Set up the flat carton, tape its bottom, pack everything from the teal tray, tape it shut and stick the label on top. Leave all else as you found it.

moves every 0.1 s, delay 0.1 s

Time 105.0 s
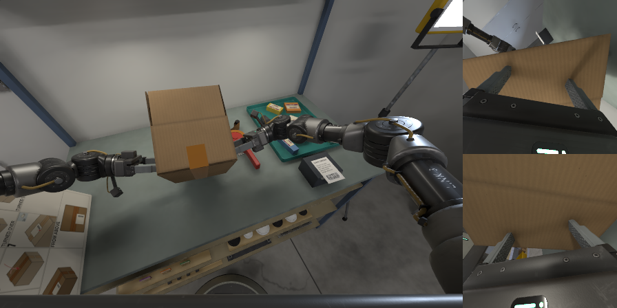C549 R495614356410516460477561576110e592571325 L445614341597516516478561576110e350565280 E500549

R502515500520495502500 L511515499517499510500
R501517500520495502500 L510517499517499510500
R500519500520496502500 L509519499516499510500
R499521500520496502500 L508521499516498510500
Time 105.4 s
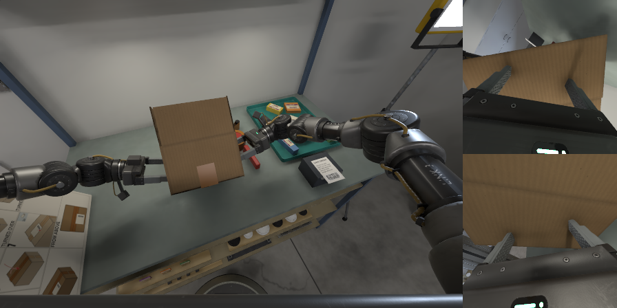C549 R498620357412524460470537588110e589569326 L448620340595524522470537588110e350565281 E500549

R498523500520496502500 L508523499516498511500
R497524500520497503500 L506524499517498511500e505507506
R496525500519497503500 L505524499515498510500e505509505
R496522499512498502500 L505522499510498507500e505508506
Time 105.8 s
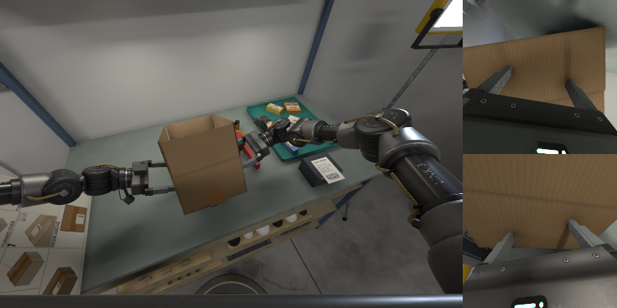C549 R499628358413532463464511593110e587569327 L449629339590532530465511593110e351567281 E500549

R496517498 L504517500e505509505
R496512497501500500500 L504511502e505508505
R496508498 L503507502e504506504
R500504499 L500502500
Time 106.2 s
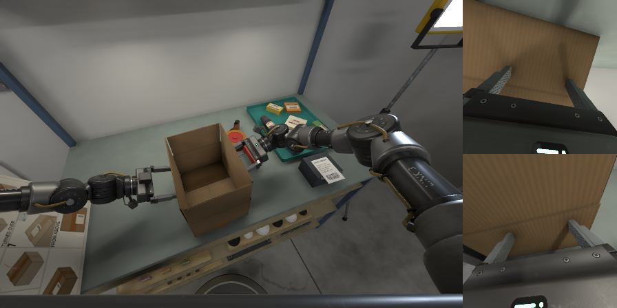C549 R499636358413534465463500593110e585572327 L449636339587535534463500593110e353570282 E500549

R505501501 L495500497
R516495505 L484496493
R523493509 L477494490
R518494507 L483494492
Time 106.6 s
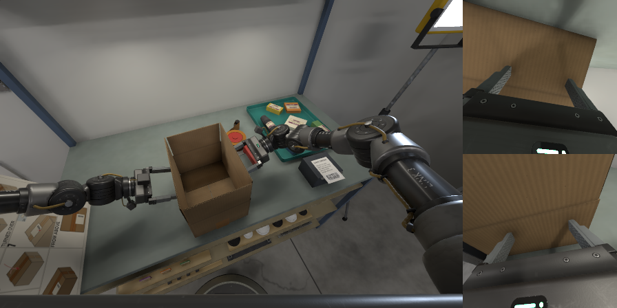C549 R501636359413534465462500593110e585573326 L447636338587535535463500593110e351569280 E500549

hold
hold
hold
hold
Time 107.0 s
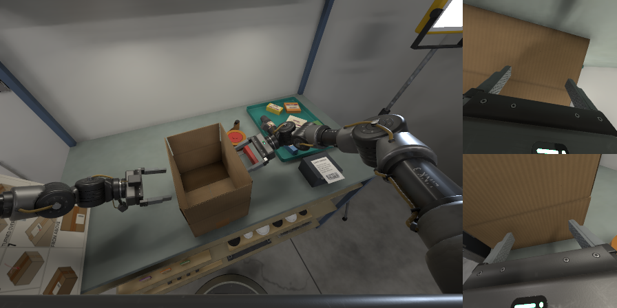C549 R506635361413534465463500593110e587572326 L442635336587535535463500593110e349567277 E500549

R514480496495508493500 L493497504488496501492
R529461491489517486500 L486493508475491502484
R538449489486522482500e563429483 L482490510469488503500e497486498
R538451486486521483500e556441475 L484491509470487504493e498478503
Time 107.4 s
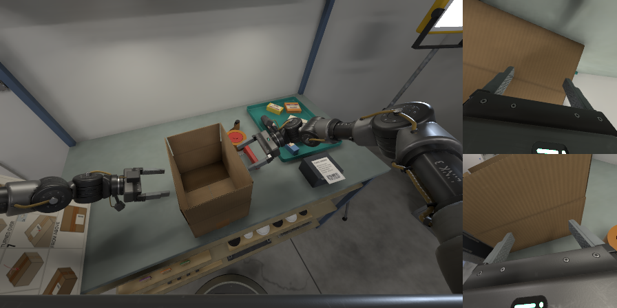C549 R511627360413540472474510596110e598560324 L440634337585541533458515589094e349564275 E500549

R537450488487522484500e550445470 L483491510470486505500
R536450489487523485500e545451466 L481491512470484505492
R536451489487525487500 L481492510471483506500
R537450489487525488500 L482490508473482506492
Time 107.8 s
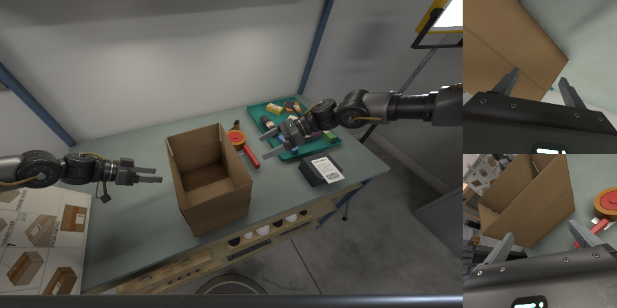C549 R528605354419558493515533593110e624533309 L431630342574561527437549560079e348554278 E500549

R537450489488526490500 L484487504474481506500
R537449489489527491500 L485486500474479507492
R537450489490528491500e523466457 L488485495475478508500
R535454490491526493500e517470461 L491485489476478508493
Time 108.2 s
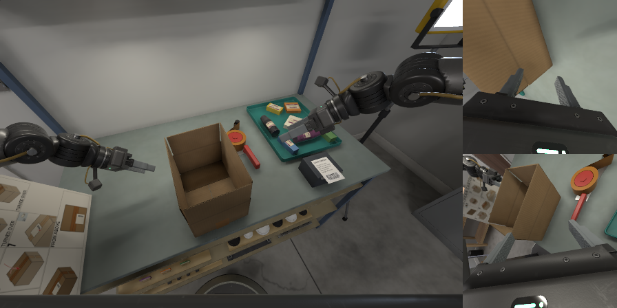C549 R541587351427568510549541577110e633523296 L425625344563575521423558525063e349549280 E500549

R523469493494517496500 L495486484478477508500
R509487497497507498500 L498488481479476509492
L501490480479475510500
L502491480480474511496
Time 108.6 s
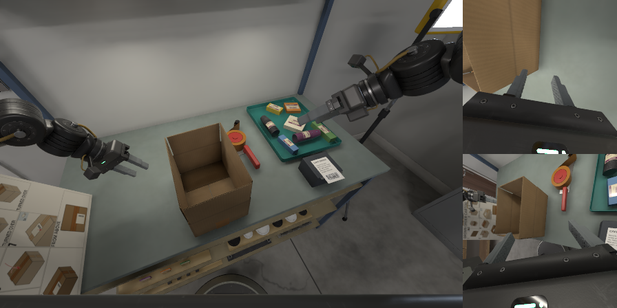C548 R551574348436574521569543558110e638515286 L422619338548586514416550480048e350543283 E500549

L503492479482474511500
L504491478484474511500e514480518
L503491477485473512500
L503491478486472513500
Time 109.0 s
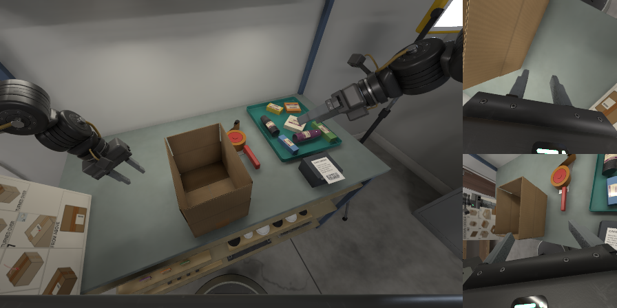C549 R551574348436574521569543558110e638515285 L423616329531595505425528439044e355536289 E500549

L503491479487472513500
L503488480489473513500e522472519
L502471487494483508500e517462505
L501455494497493504500e509457492
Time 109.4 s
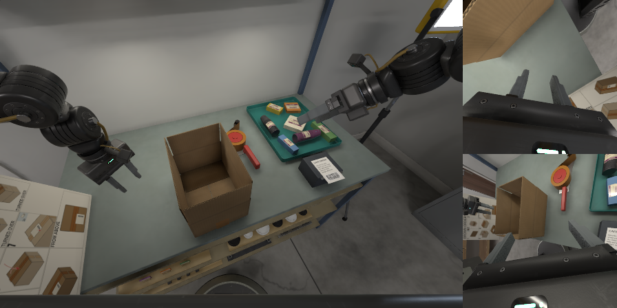C549 R551574348436574521569543558110e638515285 L424610320511599496456501410044e364522297 E500549

L500464498e504472490
Le502489496
hold
hold
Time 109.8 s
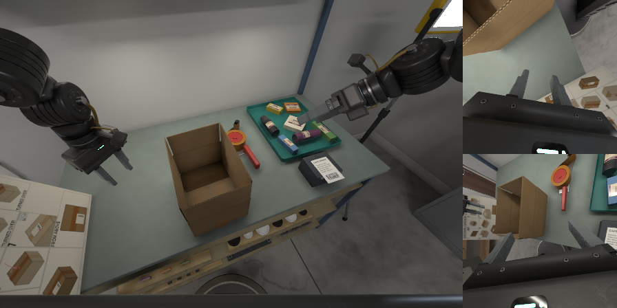C548 R551574348436574521569543559110e638515286 L424598320509600496458500409044e365515295 E500549

hold
hold
L501499498
R501499498 L502499498
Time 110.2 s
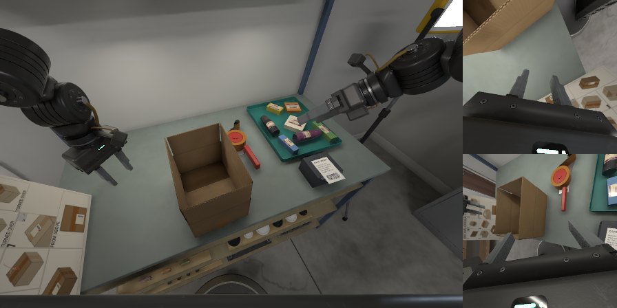C549 R551574348436574521569543558110e638515285 L424599320509599495458499409044e365515294 E500549

hold
hold
hold
B500500501
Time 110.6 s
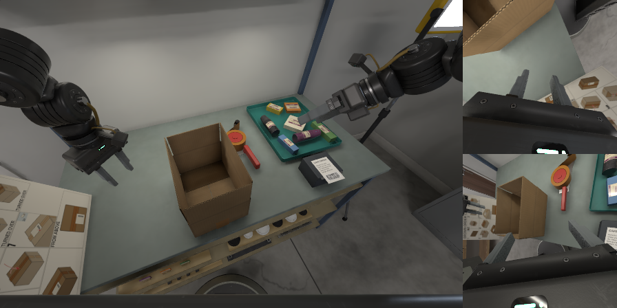C549 R551574347436574521569543558110e638515285 L424599319509599495458499409044e366515294 E500549

B500500505
B499500511
B498500518
B498500524
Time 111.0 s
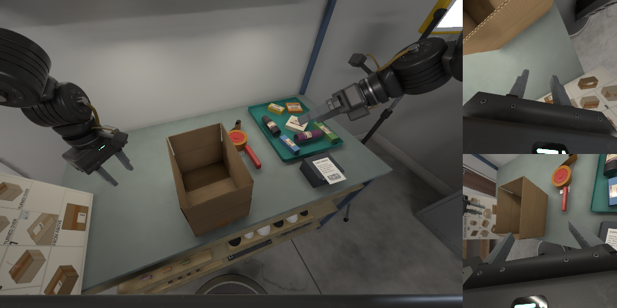C549 R551574347436574521569543558110e638515285 L424599319509599495458499409044e365515294 E500549

L499500499 B497500529
R499500500 L499500499 B497500534
R499500500 B496500540
B496500546
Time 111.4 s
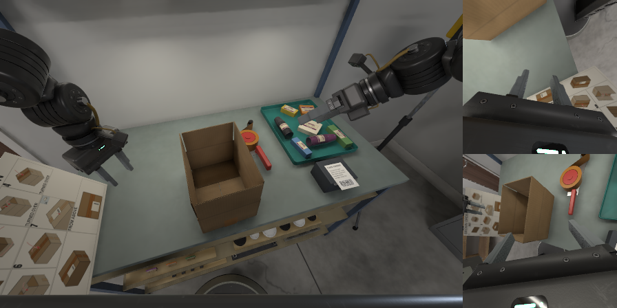C549 R551574347436574521569543558110e637515287 L424599319509599495458499409044e364515292 E500549

B496500551
L499500499 B495500555
B494500560
L499499499 B494500565
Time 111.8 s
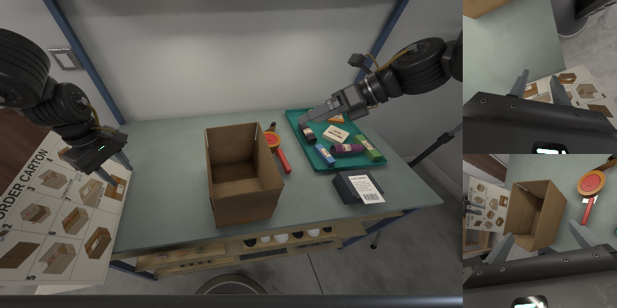C549 R551574347436574521569543558110e638515285 L424599319509599495458499409044e365515294 E500549

R499499499 B494500568
B494500572
B493499575
B493499578
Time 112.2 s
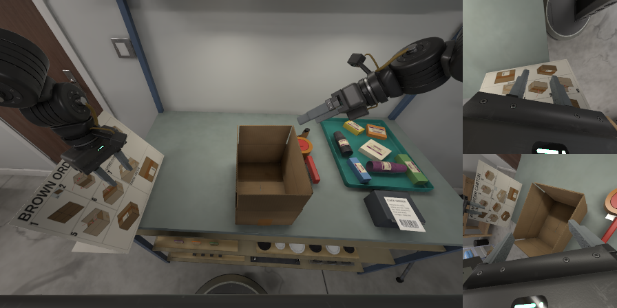C549 R550574348436574521569543558110e638515285 L424599319509599495458499409044e365515294 E500549

L500500499 B493499580
B493499582
B492499584
B492499587
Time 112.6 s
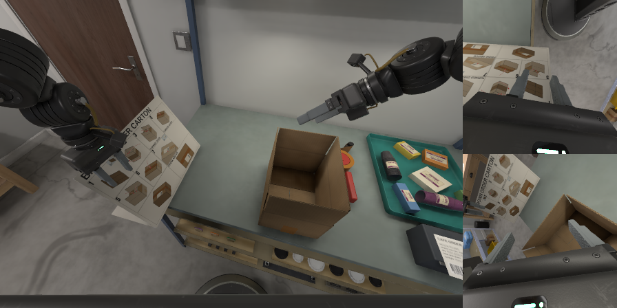C549 R550574348436574521569543558110e638515285 L424599319509599495458499409044e365515294 E500549

B492499588
B492499587
B492499587
R500500499 B492499588
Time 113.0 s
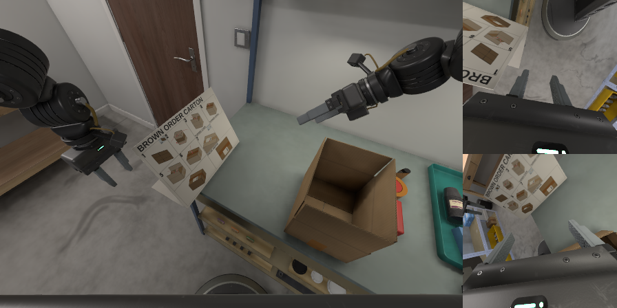C549 R550574348436574521569543558110e638515285 L424599319509599495458499409044e365515294 E500549

B492499588
B493499585
B493499585
B493499583
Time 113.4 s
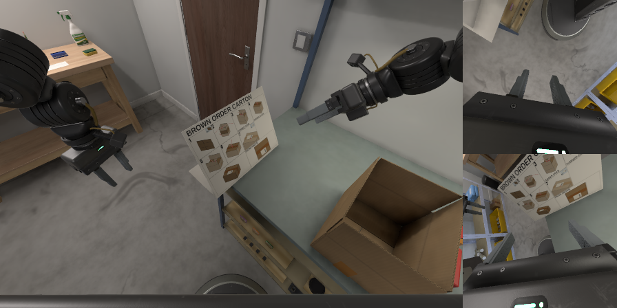C549 R550574347436574521569543558110e638515286 L424599319509599495458499409044e365515294 E500549

B492499581
B493499579
B493499576
B494499571
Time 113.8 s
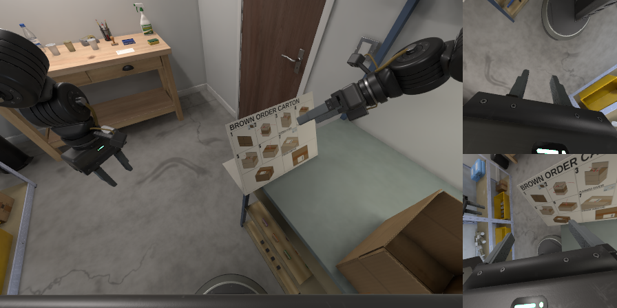C549 R550574347436574521569543558110e638515285 L424599319509599495458499409044e365515294 E500549

B494499567
R501500500 B495499563
B495499560
B495499556
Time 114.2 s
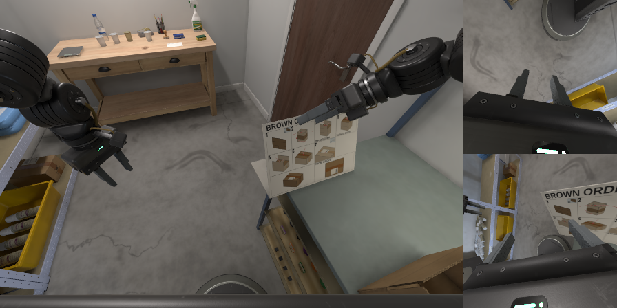C549 R550574347436574521569543558110e638515285 L424599319509599495458499409044e365515294 E500549

L500500500 B496499550
B496499546
R501500500 B497499541
L501500500 B497499534
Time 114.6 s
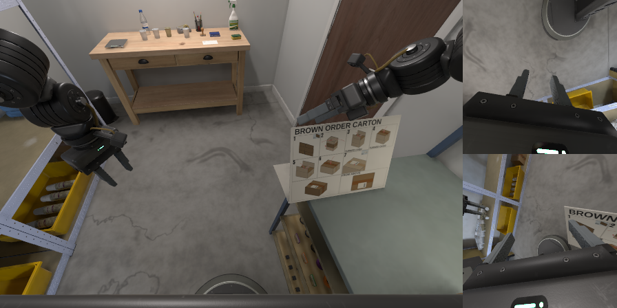C549 R550574348436574521569543558110e638515286 L424599319509599495458499409044e365515294 E500549

R502500500 B498499529
B498499523
B499500518
R501500499 L501500501 B499500512
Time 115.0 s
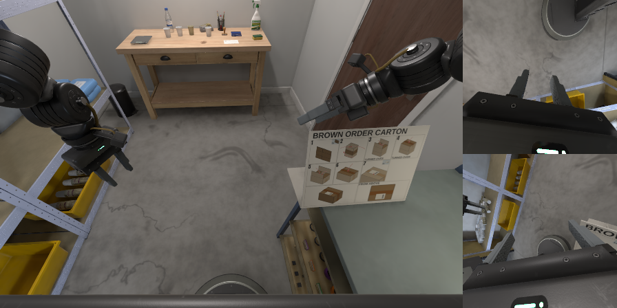C549 R551574348436574521569543558110e638515285 L424599319509599495458499409044e365515294 E500549

B499500506
B497500502
B493500500
B485500499
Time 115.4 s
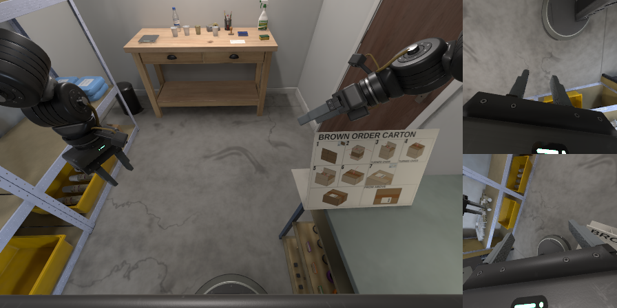C549 R551574347436574521569543558110e638515285 L424599319509599495458499409044e366515294 E500549

B477500498
B469500497
L500498496 B463500495
B456500495
